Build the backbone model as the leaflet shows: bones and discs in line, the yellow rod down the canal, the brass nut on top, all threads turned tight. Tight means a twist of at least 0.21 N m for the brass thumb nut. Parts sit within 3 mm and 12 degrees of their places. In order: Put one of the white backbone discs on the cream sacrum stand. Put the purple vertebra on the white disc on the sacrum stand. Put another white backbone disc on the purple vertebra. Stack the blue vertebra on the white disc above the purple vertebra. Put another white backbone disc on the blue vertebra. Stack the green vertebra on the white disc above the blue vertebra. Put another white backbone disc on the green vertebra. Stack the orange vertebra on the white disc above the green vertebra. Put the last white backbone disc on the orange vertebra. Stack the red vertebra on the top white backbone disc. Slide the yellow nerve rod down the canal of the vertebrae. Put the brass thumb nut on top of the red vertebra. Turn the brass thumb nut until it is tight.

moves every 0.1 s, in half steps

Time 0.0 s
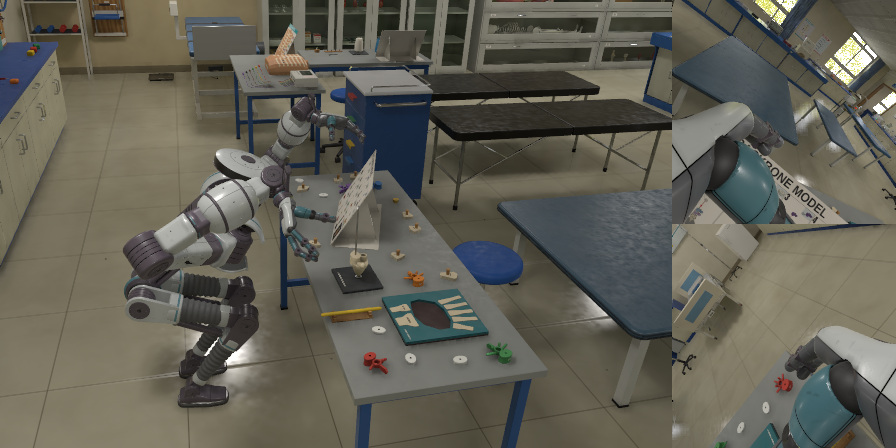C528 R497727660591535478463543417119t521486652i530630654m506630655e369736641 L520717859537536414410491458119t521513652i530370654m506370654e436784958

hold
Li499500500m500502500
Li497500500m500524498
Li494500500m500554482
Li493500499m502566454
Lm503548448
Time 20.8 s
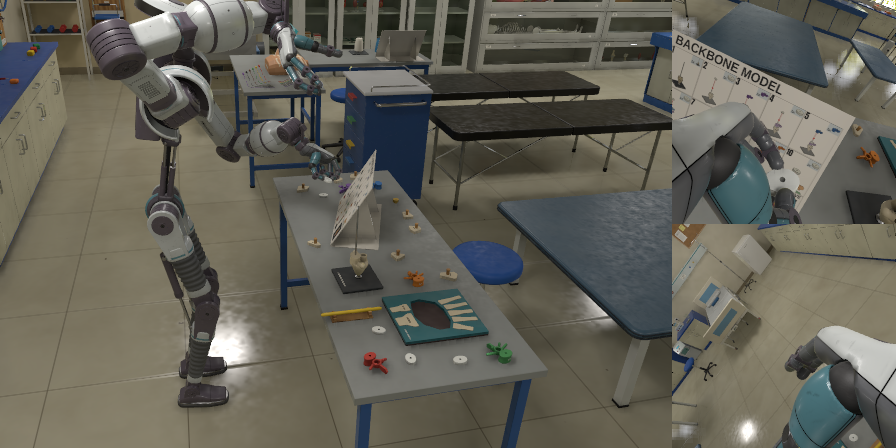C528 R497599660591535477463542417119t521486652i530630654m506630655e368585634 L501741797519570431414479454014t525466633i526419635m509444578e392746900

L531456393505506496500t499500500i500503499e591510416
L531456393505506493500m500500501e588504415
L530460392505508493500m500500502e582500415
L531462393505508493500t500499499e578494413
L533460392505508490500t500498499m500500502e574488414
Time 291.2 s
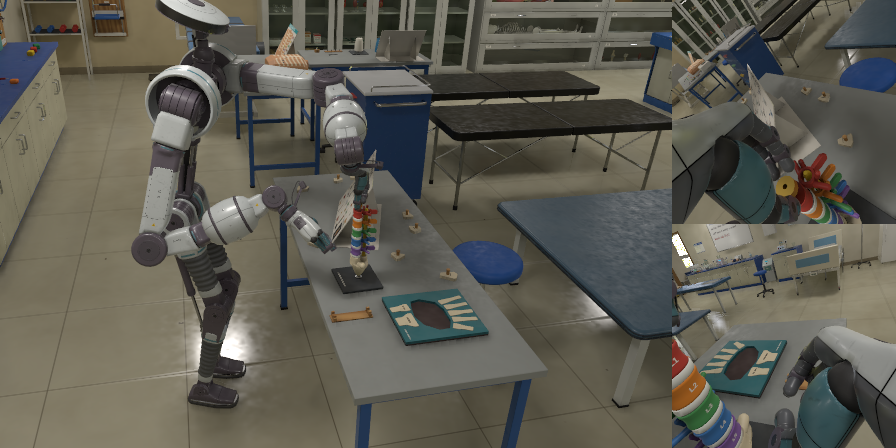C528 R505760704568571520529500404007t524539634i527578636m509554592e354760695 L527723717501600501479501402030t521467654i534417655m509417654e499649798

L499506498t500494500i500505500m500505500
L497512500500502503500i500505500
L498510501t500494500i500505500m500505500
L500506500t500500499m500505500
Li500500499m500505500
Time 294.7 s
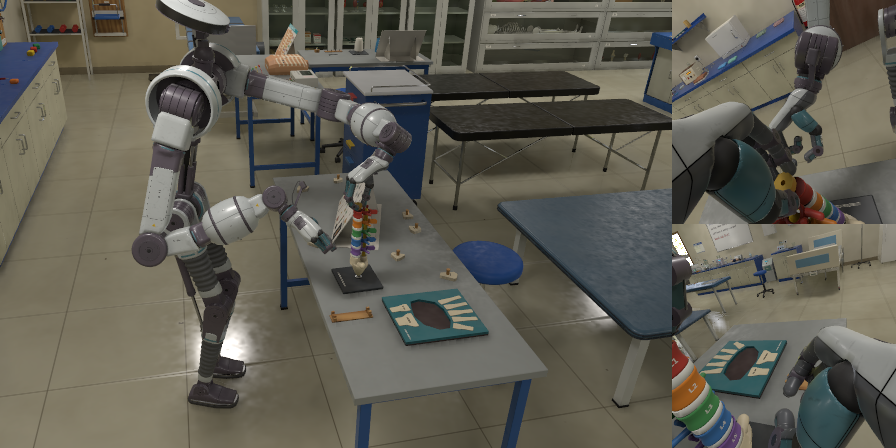C528 R506760703568571520529500404007t524539634i527578636m509554592e354760695 L527726717499600499584501555017t522461653i534423655m509423654e504674828

hold
hold
L497494500t500490497m500503498e503488500
L496490501503496497500t500496499i500502499m500501499
L496488501503490497500t500501500i500499500m500499500
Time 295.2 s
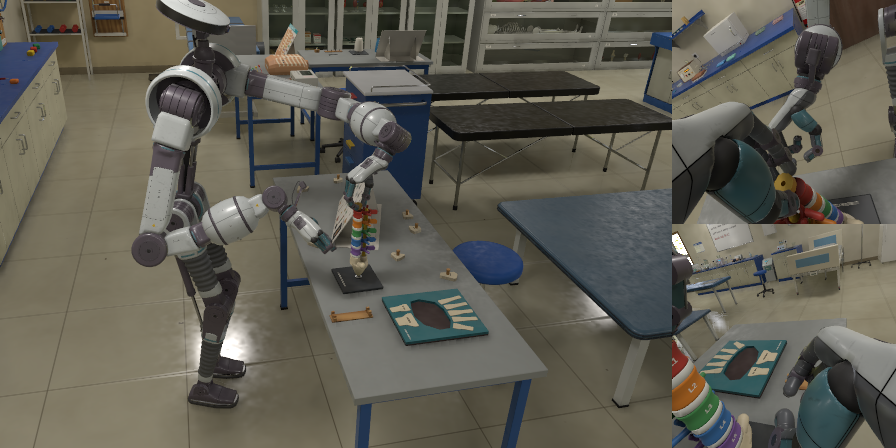C528 R506760703568571520529500404007t524539634i527578636m509554592e354760695 L527725717500600501583499556019t522462654i534424655m508423654e504672828

L496486501502478499500
L498492501502448499500i500498500m500499500
L498498504500418500500t500500499i500498500m500499500e502498591
L498500504500406500500t500501499i500497500m500497500e504468602
L497498503497406500500t501504499i500495500m500495500e508420591
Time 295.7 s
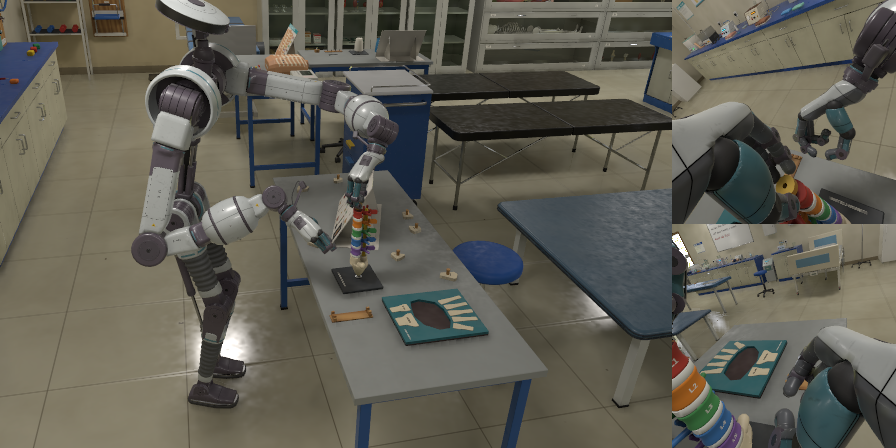C528 R506760704568571520529500404007t524539634i527578636m509554592e354760695 L527724718500600503547498588023t521464653i534421655m509421654e505669843

L497500500497414500500e508398570
L497500500497424500500t500502500i500498500
L498502501497432500500
L500502500499436498500
L501500502499436498500e498442504
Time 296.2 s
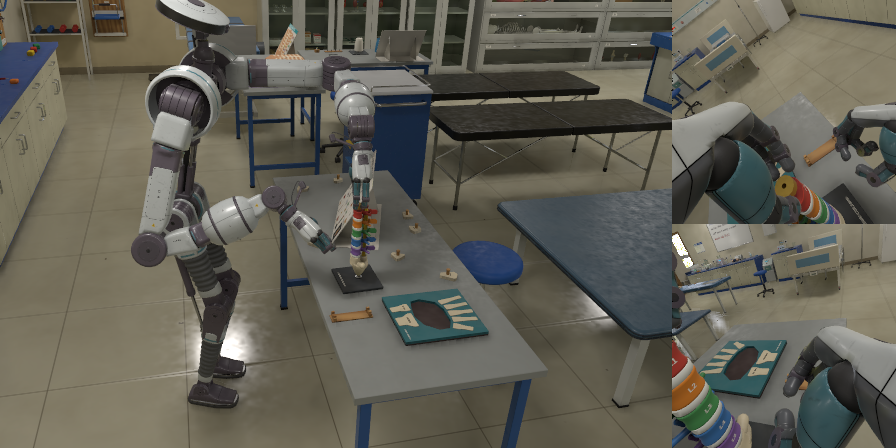C528 R505760704568571520529500404007t524539634i527578636m509554592e354760695 L526724718500600502479498598030t522467653i534417655m509417654e506649853

L500500500499436498500
L500500500500436497500
L499502498500434497500
L500500497500426497500
L502502499502416499500e503502452
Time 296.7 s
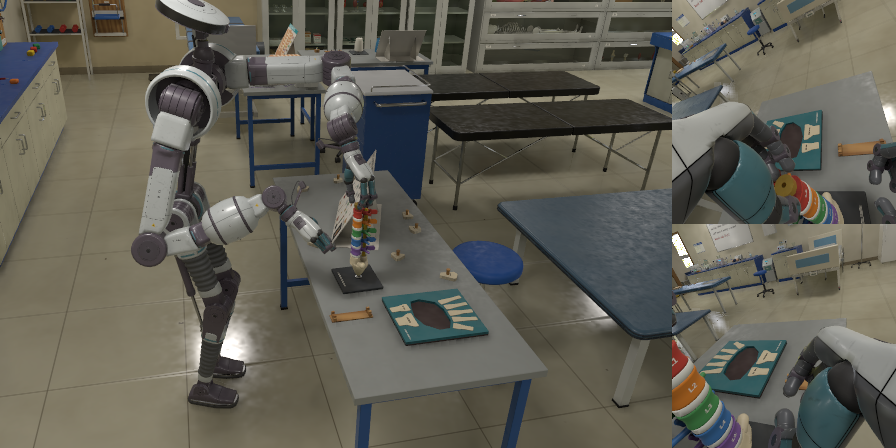C528 R505760704568571520529500404007t524539634i527578636m509554592e354760695 L526724717499600501433499574030t522467653i534417655m509417654e506644850

L502502499503406497500m501500501
L502500499505396496500e502500408
L500502497505390496500
L502500496505392496500e495512388
L500500497505408496500
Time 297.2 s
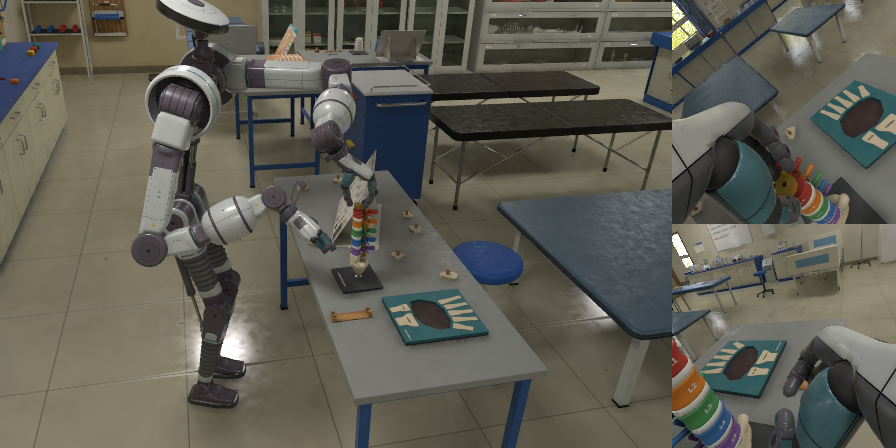C528 R505760703568571520529500404007t524539634i527578636m509554592e354760695 L526724717499600500401499488030t522467653i534417655m509417655e506647830

L502500499505428496500
L501502502503456497500
L501500502
hold
hold
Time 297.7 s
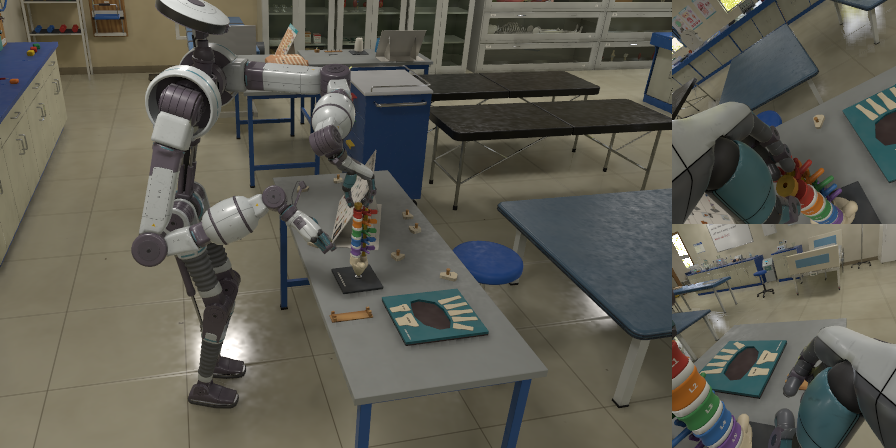C528 R505759704568571520529500404007t524539634i527578636m509554592e354760695 L527723717500600500407501463030t522467653i534417655m509417655e505649820

hold
L500508500t500498500i500503500m500504500
L501512502t500496500i500505500m500506500e500500500
Li500505500
L503502500t499496500i500505500m500506499
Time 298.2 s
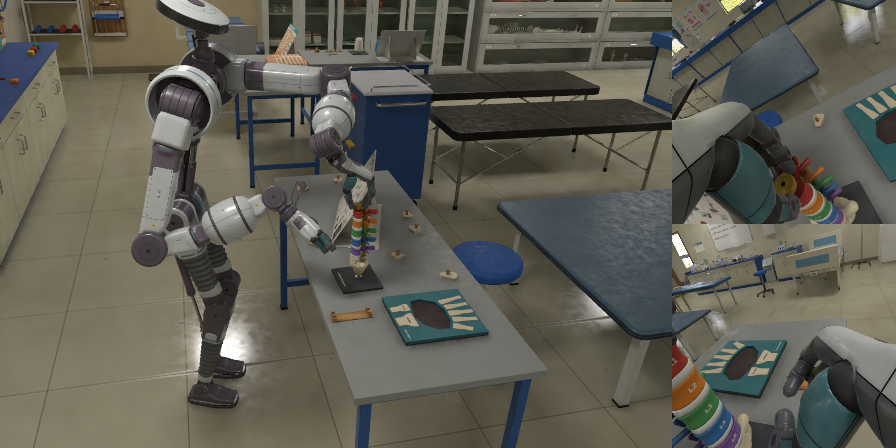C528 R505760703568571520529500404007t524539634i527578636m509554592e354760695 L527725717501600501407501463022t522465653i534422655m510422655e505650820

Lt499501500i500505500m500501499
L500500500498502501500i500505500
L500500500498512501500t500497499i499501499m499502499
L500500500500528500500t501492499i499502499m499505499
L498500501500558500500t501490498i499503499e506480553
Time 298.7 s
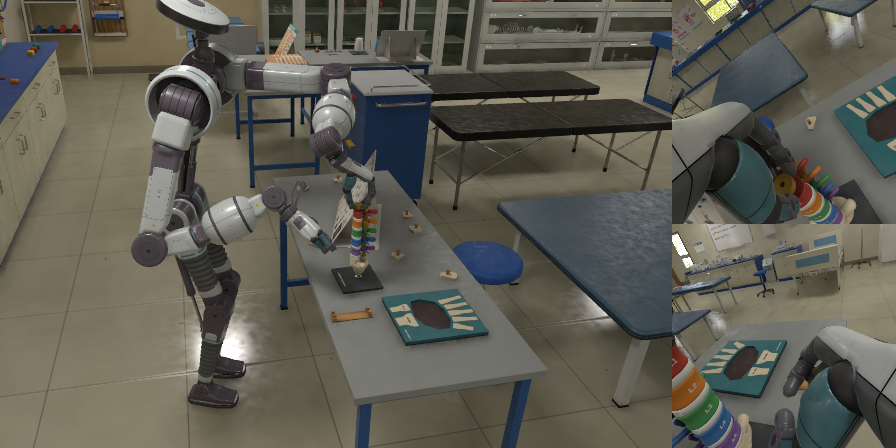C528 R505760703568571520529500404007t524539634i527578636m509554592e354760695 L527725717500600501404500471020t521464653i534424655m509424654e506649822

L498500501500588500500
L500500503498604501500i499505499m500504499e506478604
L500500503497608503500t500490498i499506498m500505498
L500498503497604503500m500506498e499490596
L500500503497598503500t499489498i499507498
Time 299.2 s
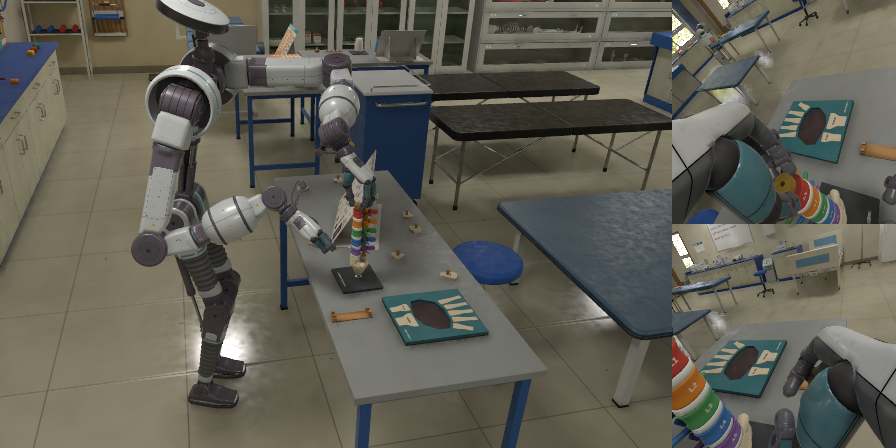C528 R505760704568571520529500404007t524539634i527578636m509554592e354760695 L527725717501600502419499558019t522463653i534424655m509424655e507645843

L500498503497588503500t499489497e496474556
L500498503497576503500e496472538
L500498503497568503500
L501498502497564503500
L501498502497562503500
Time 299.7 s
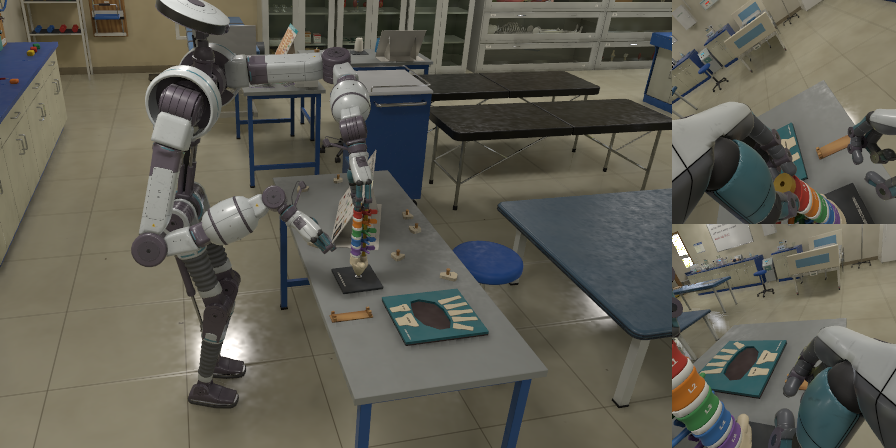C528 R505760703568571520529500404007t524539634i527578636m509554592e354760695 L527726717501600502464498593019t522463653i534424655m509423655e506641852

L501498502497560503500
L501498502498560501500e501580504
L501496502500566503500e496620493
L501498502500572503500e492644473
L501498502500578503500e488632447
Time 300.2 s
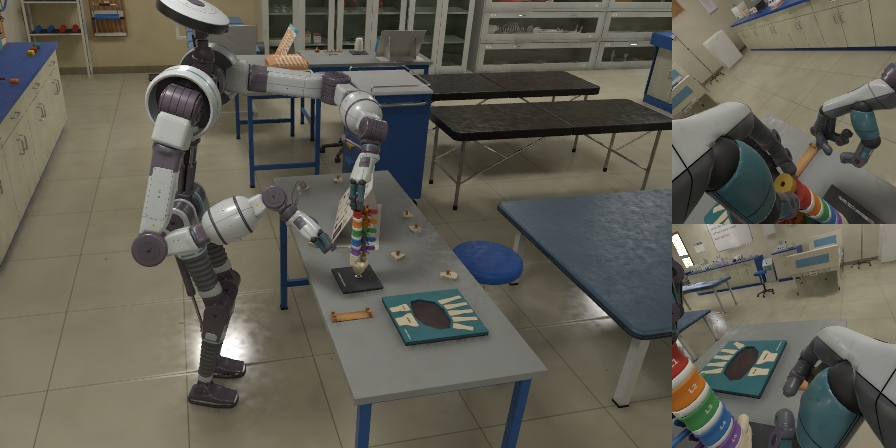C528 R505760703568571520529500404007t524539634i527578636m509554592e354760695 L527726718500600500525499597019t522463653i534424655m509423655e505663851

L501498502501586502500
L501498502501592502500
L502498499501586502500
L502498499501570502500
L500498500502544499500
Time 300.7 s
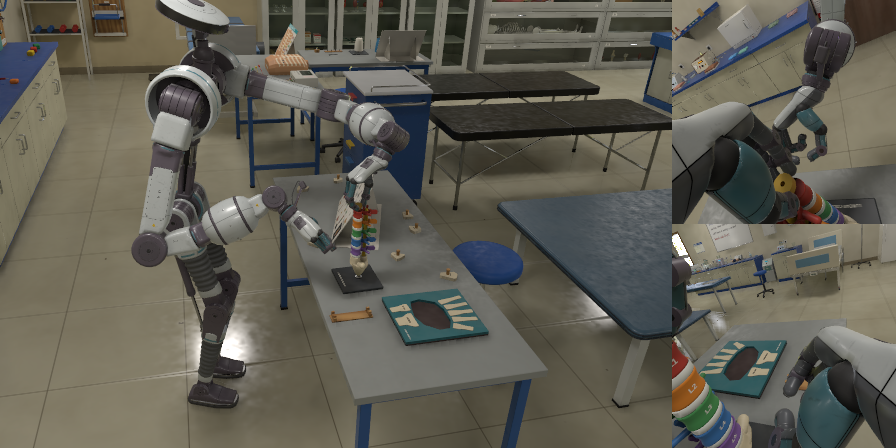C528 R505760703568571520529500404007t524539634i527578636m509554592e354760695 L527726718499600499581501559019t522462653i534424655m509423655e504675831

hold
hold
L501498502503500500500
hold
hold
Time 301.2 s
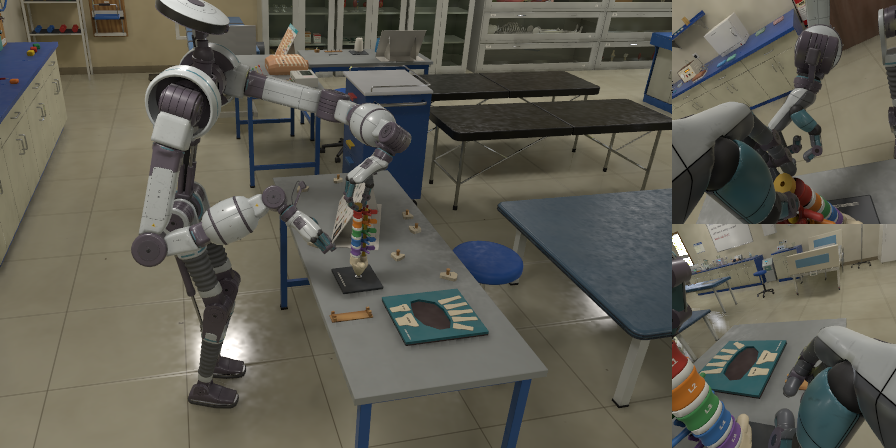C528 R505760703568571520529500404007t524539634i527578636m509554592e354760695 L527726718499600500583500555019t521463653i534424655m509423655e504674828

L501494502t500494498i499504498m500504498
L501490502t500499500i500501500m500501500
L501488502500492497500t500501500i500499500m500499500
L501488502500480497500e505490527
L500492503500446500500t500501500e506496564
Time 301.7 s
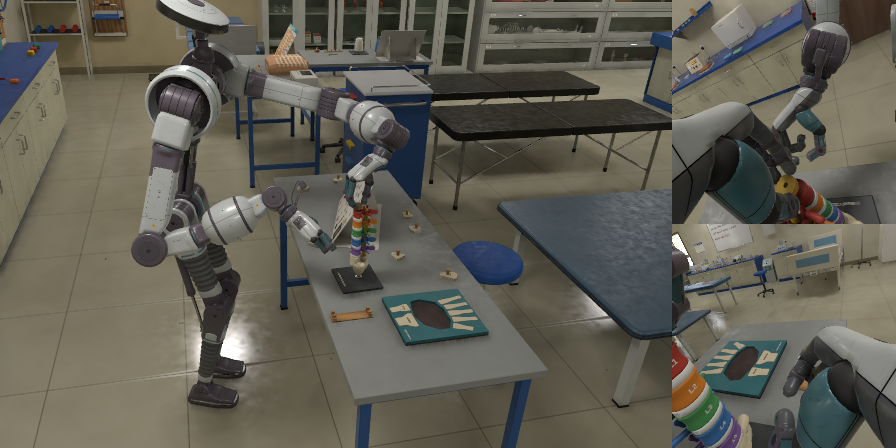C528 R505759703568571520529500404007t524539634i527578636m509554592e354760695 L527724718501600501580499560022t521464653i534422655m509421656e504673830

L500498503500416500500t500501500i500499500m500499500e503500595
L498500504498404501500t500504500i500496500m500496500e504474605
L497500503497410500500i500495500m500495499e508424591
L498498501497418500500t500502500m500497500e508392570
L499500498497426500500i500499500m500499500e505398549
